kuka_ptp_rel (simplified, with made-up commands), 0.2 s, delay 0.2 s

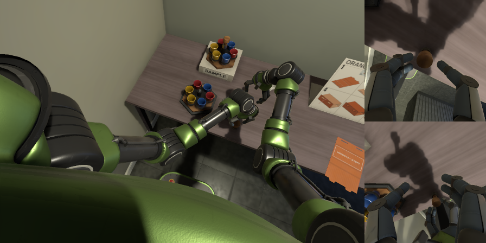R joints 0 25 76 35 -84 117, 650 -160 961, -1 -2 -100, -43 -90 2, 63, tips 0 -40 145, 12 40 147, -12 39 147. L joints -36 20 74 20 -63 144, 514 -135 896, -2 5 -100, 38 -92 -5, 47, tips 0 32 146, 12 -31 147, -12 -31 146. Torso joints 735. Base. Camera 90 19 1717, 37 13 -92, 34 -94 0

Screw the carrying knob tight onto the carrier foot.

R: GRIP(63.3)
L: PTP_REL {A1 -0.02, A2 0.33, A3 -0.86, A4 0.10, A5 0.30, A6 -0.15}
L: GRIP(30.0)
L: SET_thumb({thumb_x 0.0, thumb_y -3.8, thumb_z 0.0})
L: SET_index({index_x 0.0, index_y 2.9, index_z 0.0})
L: SET_middle({middle_x 0.0, middle_y 2.9, middle_z 0.0})
